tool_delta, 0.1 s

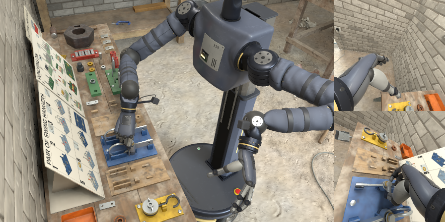R -116 966 820, 0 100 1, -13 1 -99, 4, tips 17 33 106, 18 60 108, 7 44 67, -10 40 59, -21 39 54. L 182 778 488, -73 61 -31, -49 -15 86, 96, tips 15 12 123, 21 -106 124, 4 -106 125, -13 -107 122, -28 -104 102. Base. Camera 1025, 2 69 72, 100 -3 0

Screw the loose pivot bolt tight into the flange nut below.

R500499500499500554496t501506497i501492496m500500498r500501498l500501499 L500500500 B500500500
